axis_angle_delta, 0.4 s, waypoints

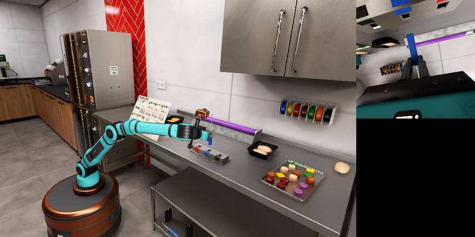R 663 -843 145, 93 15 -34, -16 99 0, 15. Base. Camera -107 -1653 602, 53 79 -31, 83 -55 1

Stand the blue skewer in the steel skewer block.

position: -0.2 -0.1 -2.7; gripper: 0.0
base: 0.0 0.0 0.0
